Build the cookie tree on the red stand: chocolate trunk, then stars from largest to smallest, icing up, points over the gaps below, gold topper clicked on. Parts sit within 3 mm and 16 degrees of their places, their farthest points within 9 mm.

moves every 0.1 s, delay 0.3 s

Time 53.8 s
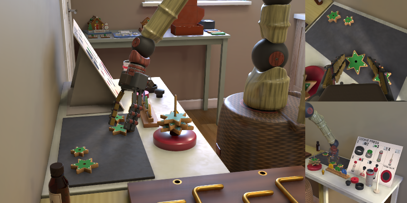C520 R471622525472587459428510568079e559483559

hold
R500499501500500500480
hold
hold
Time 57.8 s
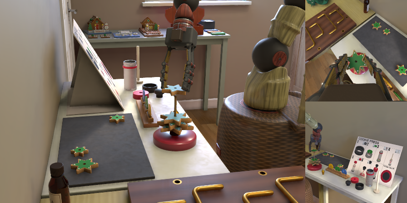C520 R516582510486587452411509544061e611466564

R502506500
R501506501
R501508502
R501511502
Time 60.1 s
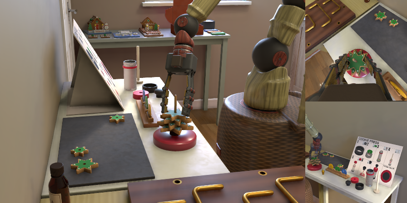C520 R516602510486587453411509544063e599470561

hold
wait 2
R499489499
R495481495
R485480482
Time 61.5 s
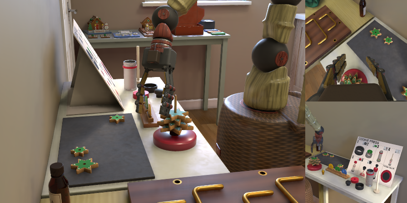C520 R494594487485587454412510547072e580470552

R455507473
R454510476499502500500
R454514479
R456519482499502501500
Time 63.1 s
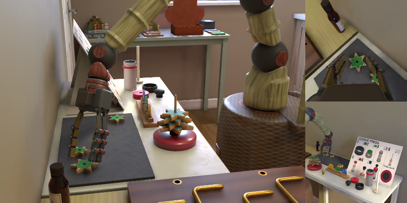C520 R451617464483587454414510551072e540495532

R501507501
R501501501
hold
hold
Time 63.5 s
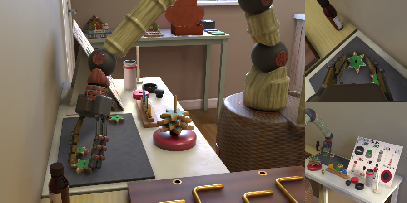C520 R450622464483587454414510551072e538497531

R501499501500500500479
hold
hold
hold
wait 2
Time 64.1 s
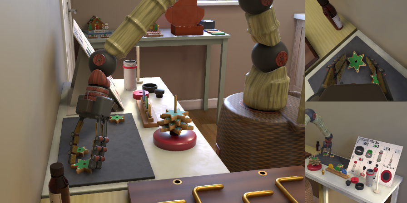C520 R450622464483587454414510551072e538498531

hold
hold
hold
hold
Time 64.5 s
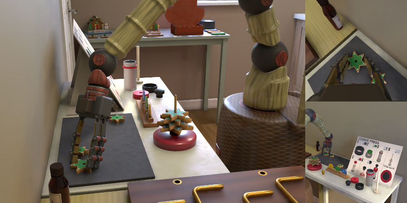C520 R450622464483587454414510551056e538497531

R501486501
R501472502
R502453503
R508446506500501500500
R517445512500503500500
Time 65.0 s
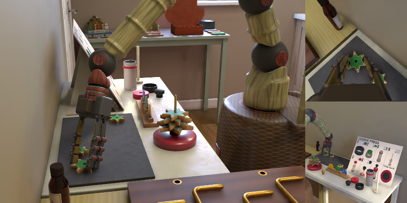C520 R450619464483587454414510551055e540495532

R527452519500505500500
R536461526500507500500
R541467529500508499500
R544474532501509499500
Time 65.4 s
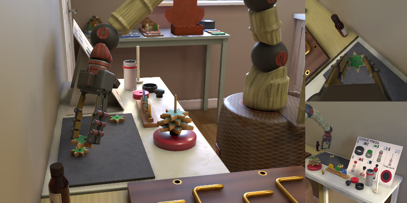C520 R455599467481587454416510553055e552483538

R545479533501509499500
R546483533501509499500
R547486534500509499500
R548489534500509499500
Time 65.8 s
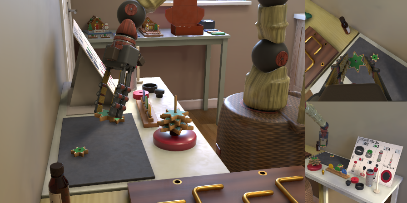C520 R472587479475587457423510563055e573471548

R549492535501509499500
R549494535501509499500
R548497534501510499500
R545499532500509499500
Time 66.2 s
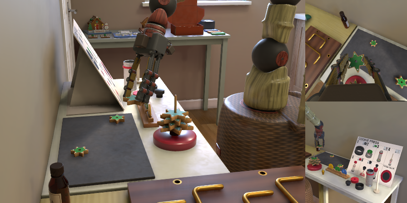C520 R491582493470586460432510572055e595466558

R539500528500508499500
R528501521501505499500
R517502513501503499500
R508502506
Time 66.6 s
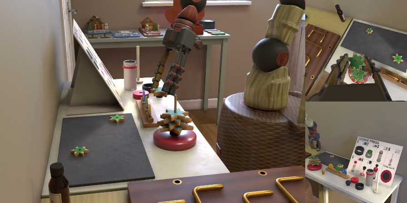C520 R510581506465586464442510581055e617465568

R503500503500501500500
hold
hold
hold
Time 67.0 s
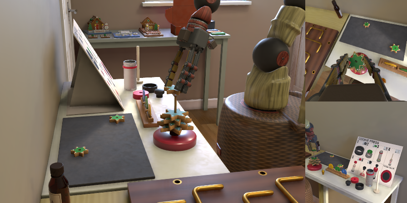C520 R516582510464587466445510583055e621466570

hold
R501502501
R501505501
R501506501
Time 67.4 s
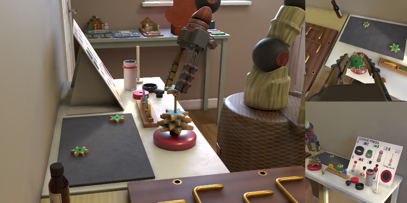C520 R516582510464587466446510583055e621466570

R501506501
R501509501
R501512501
R501517501e486498493
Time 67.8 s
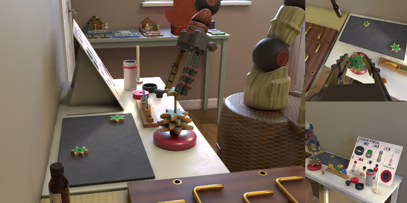C520 R516584510464587466446510583055e620466569

R501520501e483499492
R501521501e483501492
R502520502
R502513502
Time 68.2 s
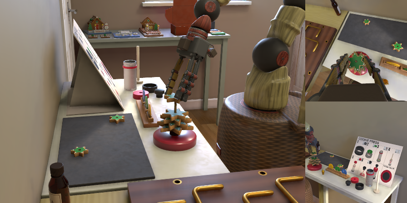C520 R516591510464587466446510583055e614466567

R502508502
R501503501
hold
hold
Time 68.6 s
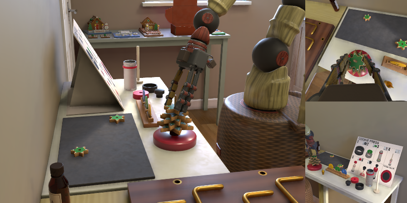C520 R516598510464587466446510584055e611467565

R501499501500500500511
hold
hold
hold
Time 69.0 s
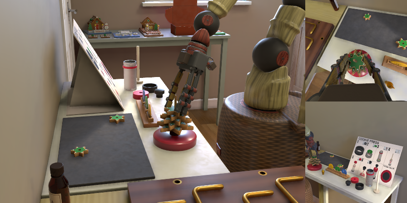C520 R516599510464587466446510583055e610468565

hold
hold
hold
hold
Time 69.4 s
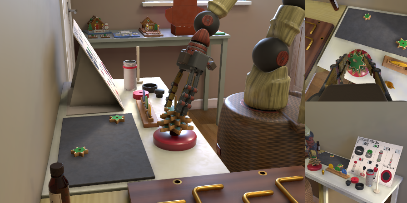C520 R517599510464587466446510583065e610468565

R500487501
R498477501
R484470502
R469472503500501499500
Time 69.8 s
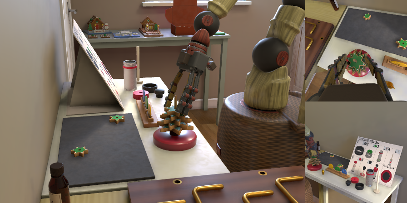C520 R516598510464587466446510583066e611467565

R455476506500502499500
R450484509500503500500
R449489515500503500500
R452493521500503501500
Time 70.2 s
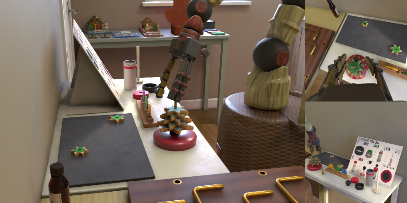C520 R505587511464587467447511584066e608465564

R455498528500503501500
R459504533500503501500
R464510538500503501500
R469516541500503501500
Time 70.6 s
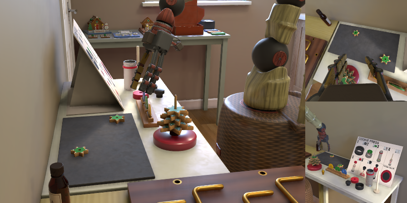C520 R484585519464587468450511586066e594465560

R475522542
R480526542500503501500
R486533539
R490539533
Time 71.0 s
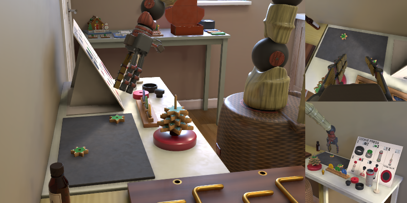C520 R470591535463587468453512587066e581469561

R495542522501501500500
R499540512
R501531504501501501500
R503521501
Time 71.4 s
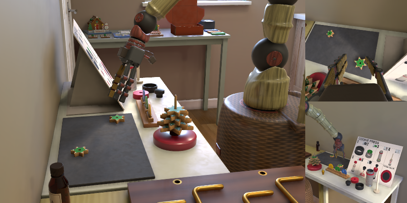C520 R465606548462587469455512588066e568476565

R502509500
hold
hold
hold
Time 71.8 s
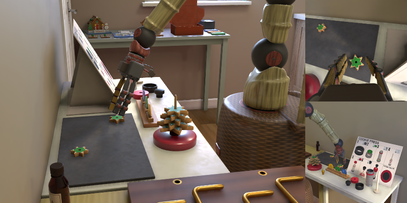C520 R465616549462587470455511589066e564481565

R503508500
R503515500
R503515500
R501507501
hold
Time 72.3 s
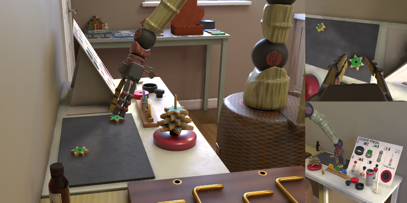C520 R466619549462587470455511589066e562483565

hold
hold
R501499500
hold
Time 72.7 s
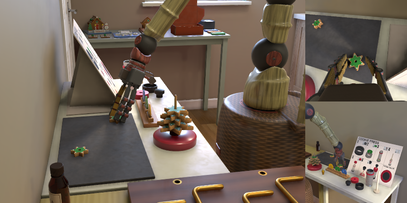C520 R466622549461587470455511589066e562484565

hold
hold
R501499500
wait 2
R501500500500500500479
hold
R500500500
hold
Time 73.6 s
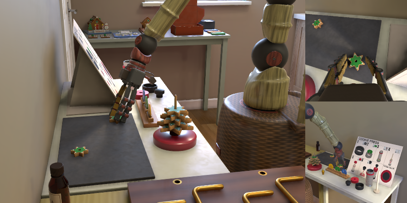C520 R466622549461587470455510589066e562484565

hold
hold
hold
hold
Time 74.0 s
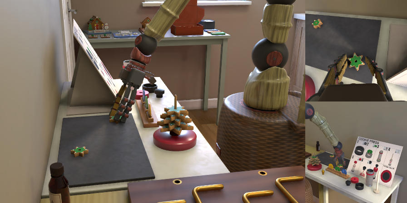C520 R466622549461587471456510589066e562484565

R501500499
hold
hold
R502500500500500500495
